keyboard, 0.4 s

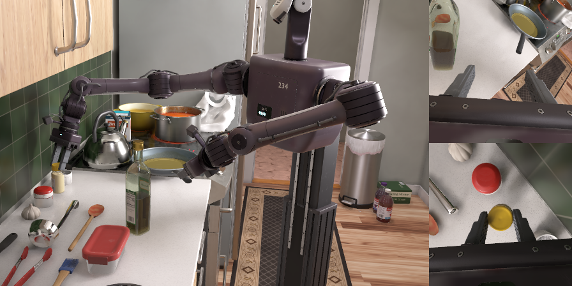R -514 601 1585, -23 93 -29, -78 0 63, 38. L -38 491 1329, -36 51 78, 73 -36 58, 78. Camera 718, 2 30 95, 100 -5 0

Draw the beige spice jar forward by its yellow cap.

R> d64 r23 s22 q5 x38 L> d11 f15 s7 e2 j2
